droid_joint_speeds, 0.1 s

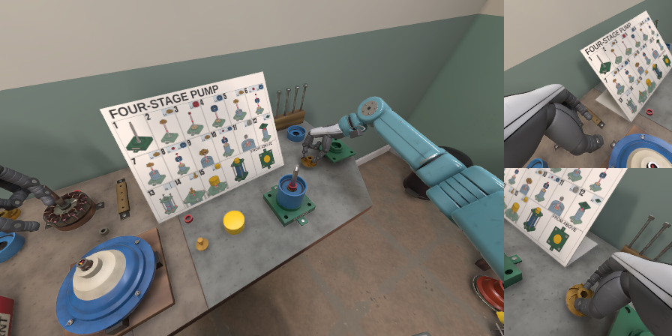R joints 66 42 -40 60 90 -71 -26, 618 -310 36, -19 28 -94, 84 54 0, 8, tips 16 31 124, 15 64 125, 6 44 65. L joints 19 134 -19 136 112 -14 40, 419 300 202, 0 -34 -94, -100 0 0, 19, tips 15 -23 124, 15 -70 125, 7 -43 74. Torso joints 226. Base. Camera 182 -16 481, 68 -14 -72, -20 -98 0

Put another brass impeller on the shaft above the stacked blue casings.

[0.07, 0.43, -0.24, 0.90, 0.12, 0.10, 0.81, 1.00, -0.004, -0.021, 0.006, -0.001, 0.021, 0.006, 0.000, 0.010, -0.010, 0.02, 0.00, 0.00, 0.00, 0.01, -0.02, -0.01, 0.80, 0.000, 0.000, 0.000, 0.000, 0.000, 0.000, 0.000, 0.000, 0.000, -0.003, 0.000, 0.000, 0.00]
